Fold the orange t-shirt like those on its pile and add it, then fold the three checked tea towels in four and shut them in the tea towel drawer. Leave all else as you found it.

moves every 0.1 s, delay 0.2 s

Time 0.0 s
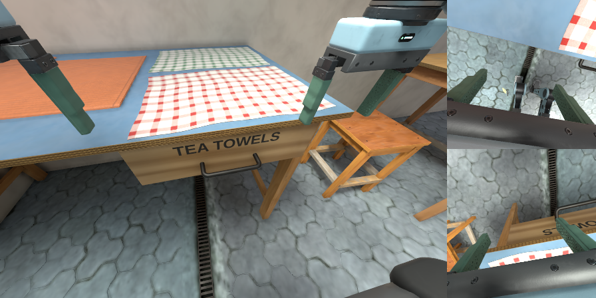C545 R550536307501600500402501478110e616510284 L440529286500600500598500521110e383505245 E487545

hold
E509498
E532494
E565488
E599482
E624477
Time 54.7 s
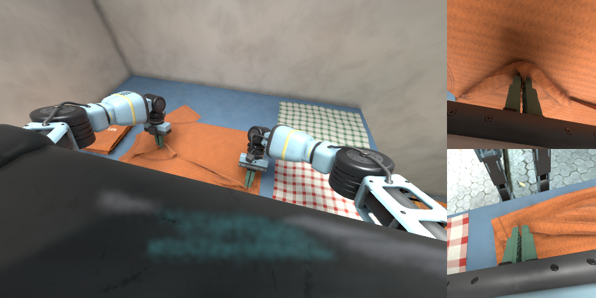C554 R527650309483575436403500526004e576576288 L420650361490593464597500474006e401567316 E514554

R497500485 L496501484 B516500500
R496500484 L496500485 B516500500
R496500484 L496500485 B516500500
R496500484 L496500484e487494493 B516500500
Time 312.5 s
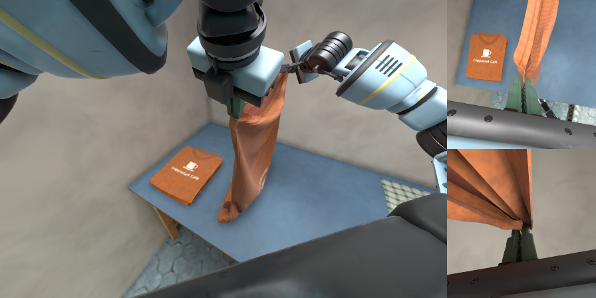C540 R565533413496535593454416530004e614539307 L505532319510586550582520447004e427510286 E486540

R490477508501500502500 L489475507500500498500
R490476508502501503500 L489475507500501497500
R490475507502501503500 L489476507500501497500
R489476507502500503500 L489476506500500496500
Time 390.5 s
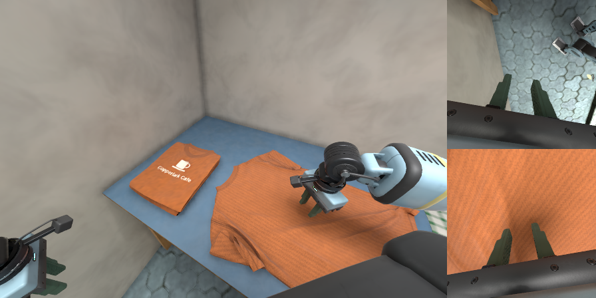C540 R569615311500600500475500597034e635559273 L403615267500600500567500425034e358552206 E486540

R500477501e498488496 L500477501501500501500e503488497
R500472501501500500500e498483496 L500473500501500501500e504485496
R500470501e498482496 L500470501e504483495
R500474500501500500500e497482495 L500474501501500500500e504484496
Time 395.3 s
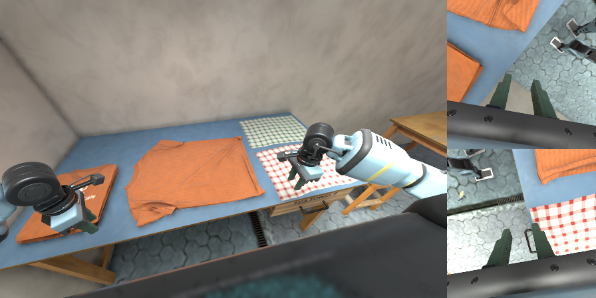C543 R570618331500600500482500598034e629570283 L402618299500600500561500421034e359566235 E490543

hold
hold
hold
hold
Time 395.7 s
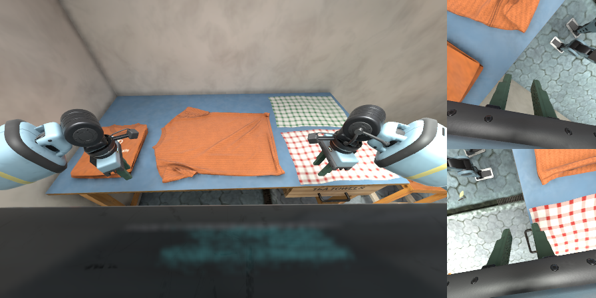C551 R587615319500600500500500600034e636568261 L415615317500600500546500411034e362563262 E500551

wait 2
R494504505 L504502504500502500500
R488510510 L508506507500503500500
R482519515 L512514511500505500500
R479524518 L514519513500507500500
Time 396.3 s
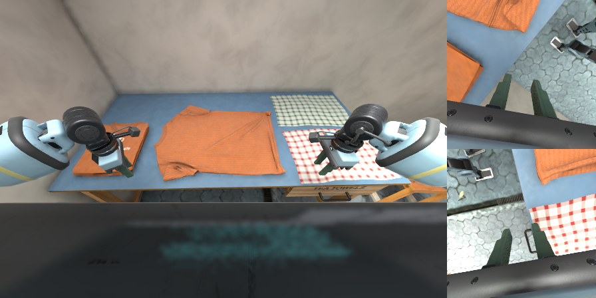C551 R586615320500600500500500600034e636568262 L416615318500600500545500411034e362563263 E500552

R477527518 L515522513500507500500
R478528517 L515522512501507500500
R480530516 L515524511500507500500
R481531516501501500500 L515526510500507500500
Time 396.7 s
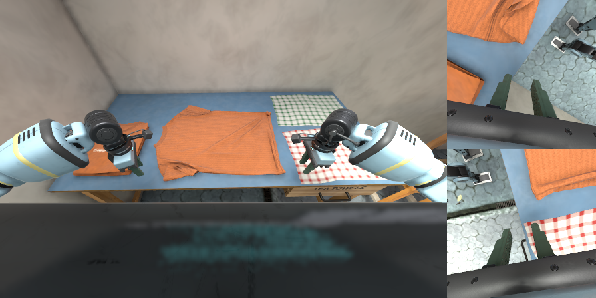C552 R578625327500600500500500600034e628576270 L422623323500600500537500407034e367569269 E500552

R482532515 L514528510500507500500
R483531513 L513528509501506500500
R487526510 L511524507501504500500
R492518506 L508517504500503500500
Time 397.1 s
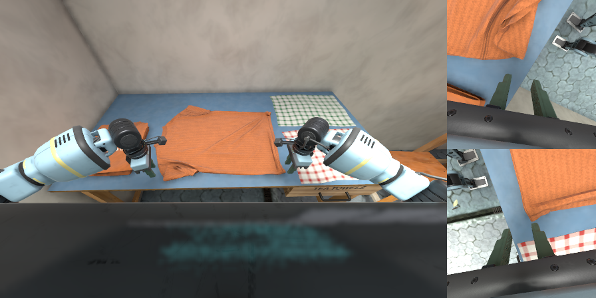C552 R569638334500600500501500600034e619584276 L428634327500600500527500404034e373576274 E500552

R496509503 L504508502
R499503501
hold
hold
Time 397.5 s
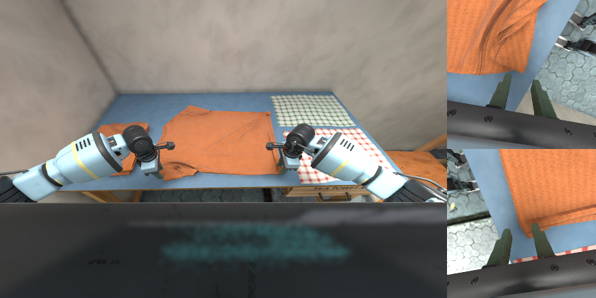C552 R566646337500600500501500600034e614588278 L432641330500600500522500403034e377579276 E500552

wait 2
R500501499 L500502500
hold
R501501499 L500502499
hold
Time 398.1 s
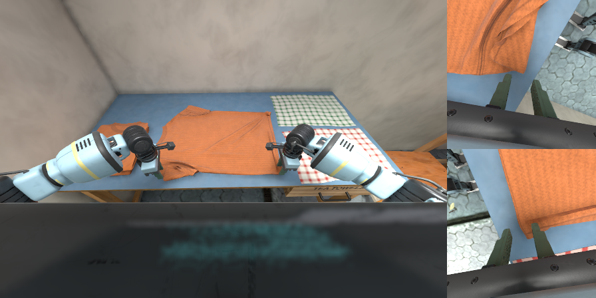C552 R566647337500600500501500600034e614588278 L432642330500600500522500403034e377580276 E500552

R500500500
hold
R499500501500499500500 L500500503500498500500
R500500501 L500500507500495500500
R501502501500499500500 L501501512500491500500
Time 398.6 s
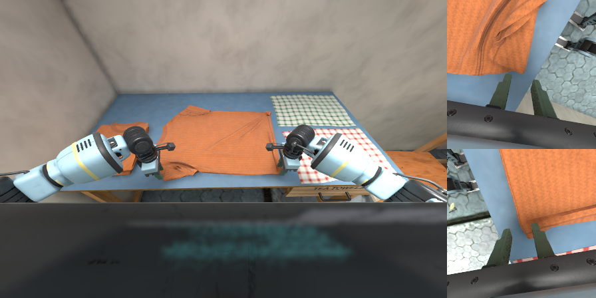C552 R566647337500600500501500600034e615588278 L432642329500600500522500403034e377580276 E500552

R501503501500498500500 L502503515500488500500
R501504501 L502504517500486500500
R502505501500498500500 L502505517501486500500
R503506500500498500500 L502507516501486500500
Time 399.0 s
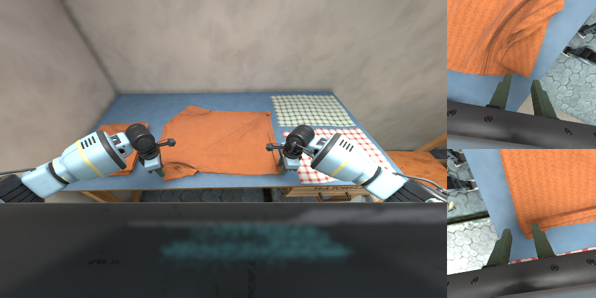C552 R566648337500600500499500600034e614588278 L432643334500600500534500406034e379581278 E500552

R503507500499498500500 L502509515500486500500
R503508500500497500500 L502511515500487500500
R502510500500496500500 L502513515500487501500
R503510499500496500500 L502513511500488501500
